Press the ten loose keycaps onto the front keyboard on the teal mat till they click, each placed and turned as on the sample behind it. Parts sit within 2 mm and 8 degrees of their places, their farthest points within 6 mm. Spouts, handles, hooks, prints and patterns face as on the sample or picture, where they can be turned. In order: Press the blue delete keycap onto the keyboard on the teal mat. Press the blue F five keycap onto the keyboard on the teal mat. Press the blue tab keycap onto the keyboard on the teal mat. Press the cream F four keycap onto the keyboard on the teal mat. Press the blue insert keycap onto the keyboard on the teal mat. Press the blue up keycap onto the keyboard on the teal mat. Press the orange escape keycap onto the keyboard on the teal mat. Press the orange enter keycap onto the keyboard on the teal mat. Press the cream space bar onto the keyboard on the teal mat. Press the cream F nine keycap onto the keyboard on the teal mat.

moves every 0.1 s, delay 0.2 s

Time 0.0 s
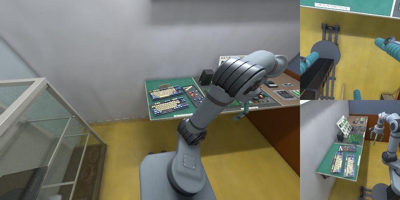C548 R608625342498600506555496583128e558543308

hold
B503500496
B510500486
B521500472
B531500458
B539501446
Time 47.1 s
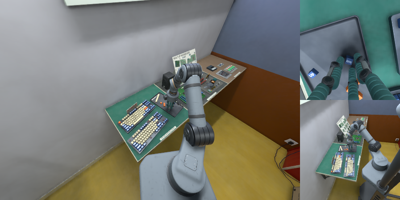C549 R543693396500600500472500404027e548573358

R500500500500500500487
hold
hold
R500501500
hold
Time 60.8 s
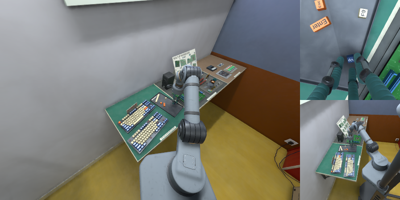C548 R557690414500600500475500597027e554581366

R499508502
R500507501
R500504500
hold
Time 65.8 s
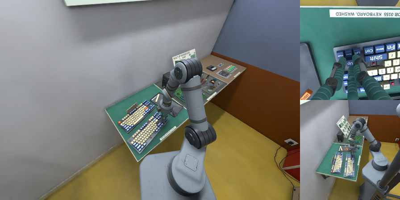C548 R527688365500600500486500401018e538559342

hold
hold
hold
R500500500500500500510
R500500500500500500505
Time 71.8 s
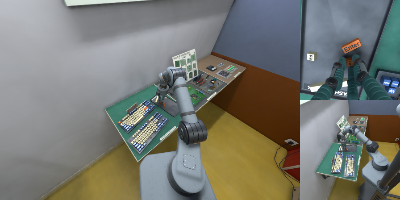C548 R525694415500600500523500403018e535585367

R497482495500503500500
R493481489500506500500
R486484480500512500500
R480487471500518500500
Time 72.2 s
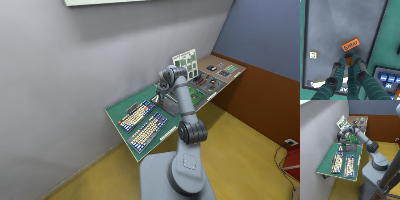C549 R524689414500600500521500402018e535581365

R475489464499522500500
R471491459499524500500
R470496458499526500500
R470499458499526500500
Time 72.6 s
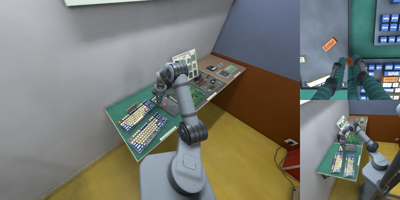C548 R516682402500600501496501400018e531571357

R470500458499526501500
R470500458499526501500
R470500458499526500500
R470501458499526500500
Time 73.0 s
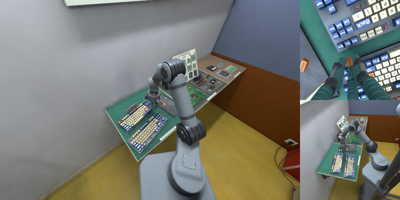C549 R503681383500600501458501409018e523563347

R470501459499526500500e481494479
R470500459500527501500
R471500458500527501500
R470500458499526501500
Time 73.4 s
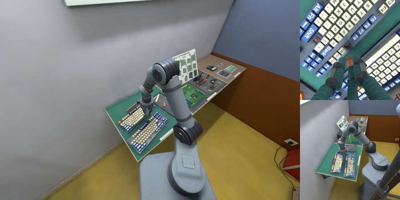C548 R490681365500600500427501432018e514558338

R470500459499526500500
R470501459499527500500
R470503458499526500500
R470504459499526501500
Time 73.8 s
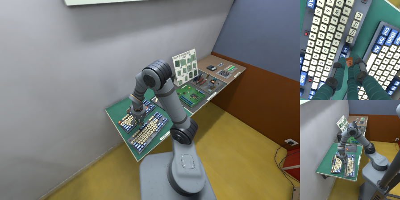C548 R477681346500600501406500466018e504556328

R473506462500524501500
R477507468500520501500
R483506477499515500500
R490505486499510500500
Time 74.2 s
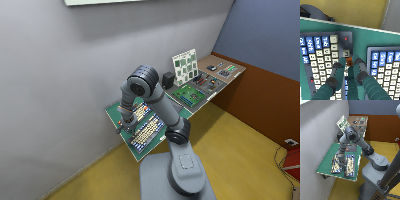C548 R465683328500600501400500504018e492556318

R495503494
hold
hold
hold
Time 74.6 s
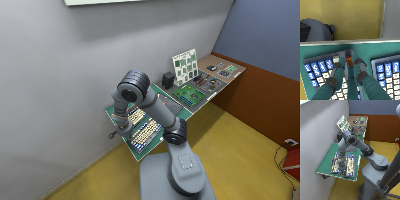C548 R460685321500600500402500519018e486557314

R501501498
R502502496
R502504496
R501505498
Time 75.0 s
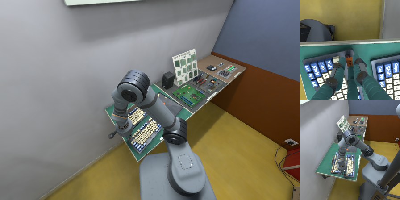C548 R459685320500600500402500519018e486557314

R500505500
R499505500
R500504500
R500503500
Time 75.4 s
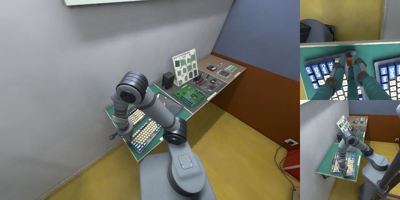C548 R460687319500600500402500519018e485558314

hold
hold
hold
R500500500500500500510
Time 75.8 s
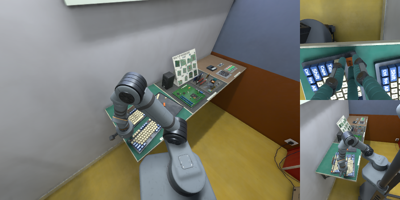C548 R460688319500600500402500519018e484559314

R500500500500500500505
hold
hold
R500499500
R500498500
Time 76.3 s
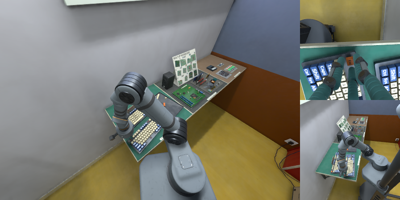C548 R460688319500600500402500519023e484559314

R500497500
hold
hold
hold
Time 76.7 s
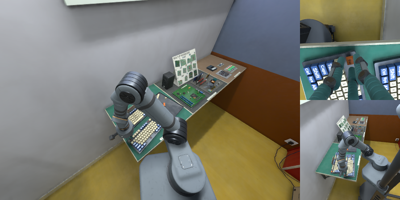C548 R460687319500600500402500519023e484559314

R501500500500500500477
R501500501
hold
R500501501
R500505500
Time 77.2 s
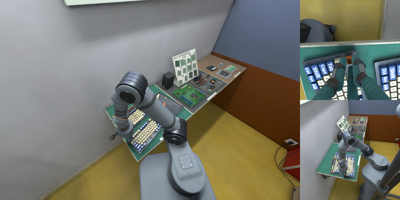C548 R460687320500600500402500519011e484559314

R500509500
R500510500
R500510500
hold
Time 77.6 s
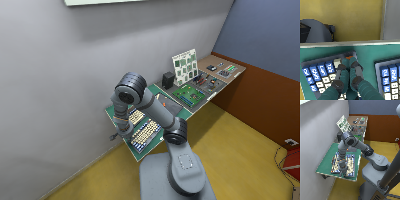C548 R460689320500600500402500519002e483560315

R500511500
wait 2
R500502500
R500493501500500499528
R503486504
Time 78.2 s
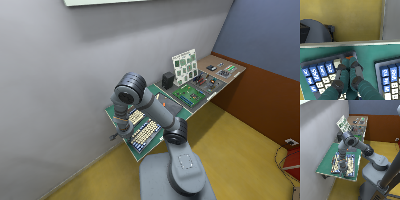C548 R460689320499600500402499519002e482560315

R509482509500499500500
R517484518
R524488527500499500500
R529493534500498500500
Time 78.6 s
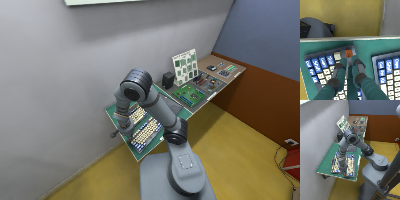C548 R462683323500600500402500518017e488556315

R532498537500498500500
R533500539500498500500
R533500540500498499500
R533500540500498499500
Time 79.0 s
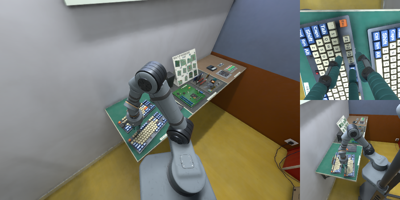C548 R475681338499600500401499516034e500554322

R533500540501498500500
R534500540501498500500
R534500540500498499500
R534500540500498499500
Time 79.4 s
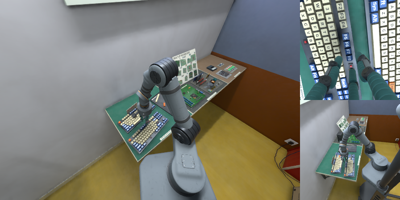C548 R490681356499600500401499513034e512555333

R533500539501497500500
R533500540
R533501540501498499500
R533503540501498499500
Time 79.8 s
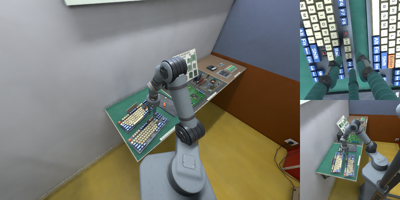C549 R505681374499600499400499509034e522558342

R532506540501498500500
R533509540501498500500
R533511539501498499500
R530513536501498499500
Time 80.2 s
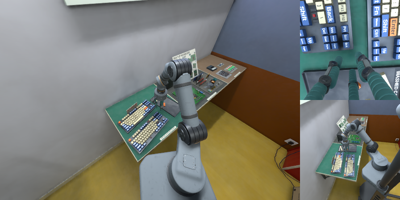C548 R519683392499600499400499506034e532564351

R525513532501498500500
R519510523
R512507514
R505504507
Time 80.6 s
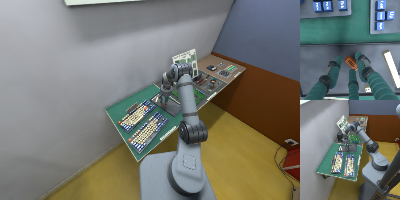C549 R532688407499600499400499503034e539574361

hold
hold
hold
R499503500
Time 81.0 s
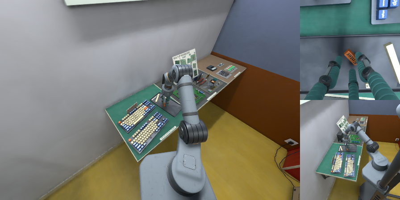C548 R534690409500600500400500503034e541577364

R499507501
R499508501
R500507500
R500504500
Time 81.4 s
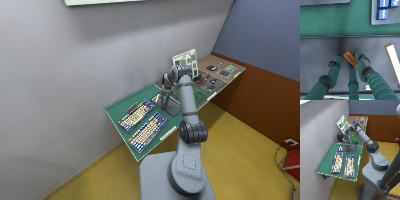C548 R534692410500600500400500503034e541578364

hold
hold
R500500500500500500487
hold
hold
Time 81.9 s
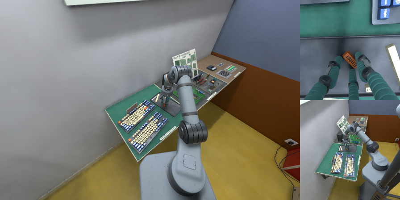C548 R534693410500600500400500503034e541579365

hold
hold
hold
hold
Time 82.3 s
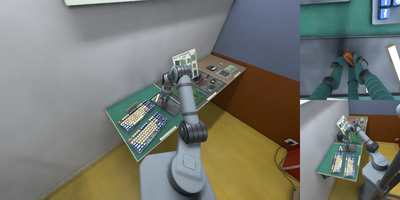C548 R534693410500600500400500503025e541579365

hold
R500494500
R500488499
R499483497500496500500
R497481493499491500500
R495483487499484499500
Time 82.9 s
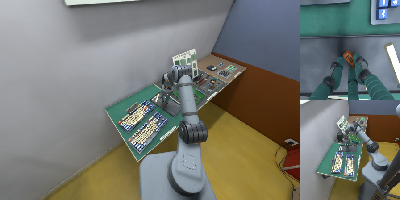C549 R534690410500600500400500503024e541578364

R493487482500477499500
R491490478500470500500
R490492475499466500500
R490496474499465500500
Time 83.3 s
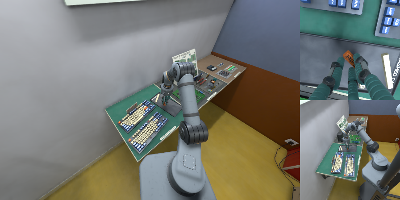C549 R532683404500600501402500479024e540571358

R489499474499465500500
R490500474499465500500
R490500474499465500500
R490500474499465500500
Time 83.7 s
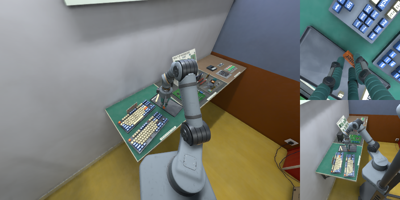C548 R527681393500600501426501432024e539564352

R490500474499465500500
R489500474499465500500
R489501474499465500500
R490501474499465500500e498496486
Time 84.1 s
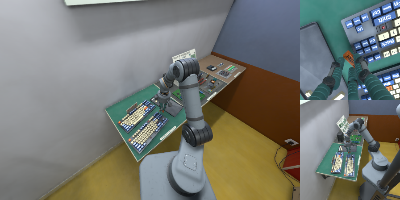C548 R523681382500600501472501404024e537560345

R490501474499465500500
R490502474499464501500
R490504475499465500500
R490506477500468500500
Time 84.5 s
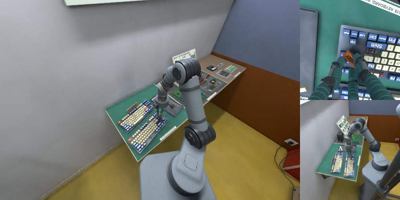C548 R518681370500600500525500403024e535558339

R491507480500472500500
R495506485499481500500
R497505491499488500500
R498503496
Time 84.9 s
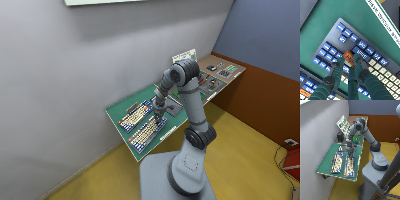C548 R514684360500600501568500427024e532557335

hold
R500500500500500500500
hold
hold
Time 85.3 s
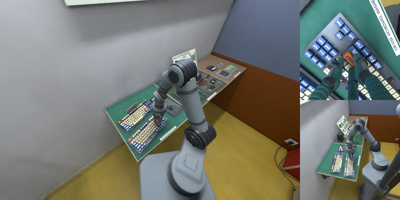C548 R513685358500600500576500435024e530558335

R500501502
R499502503
R499504502
R500505502500499500500
R500505501
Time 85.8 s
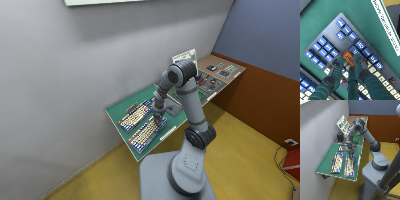C548 R513686358500600500576500435024e530558336

R500505500
R500504500
R500502500
R500501500
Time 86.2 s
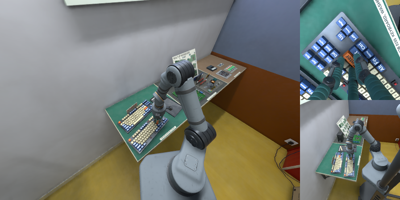C548 R513688359500600500576500435024e529560337

hold
hold
R500500500500500500510
R500500500500500500505
R500500500
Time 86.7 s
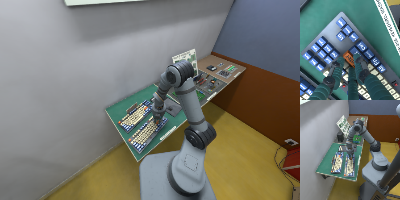C548 R513688359500600500576500435024e529560338

hold
hold
R500498500
R500497500
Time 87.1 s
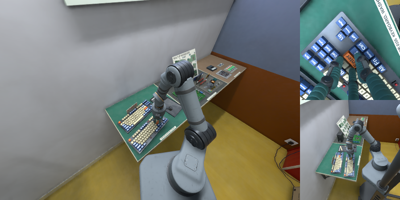C548 R513688359500600500576500435030e529560338

R500498500
hold
hold
R501500499500500500471
R503500497
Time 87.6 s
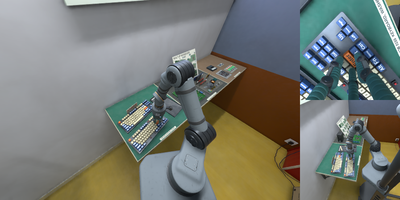C548 R513688359500600500576500435030e529560337

hold
hold
R500504500
R500509500
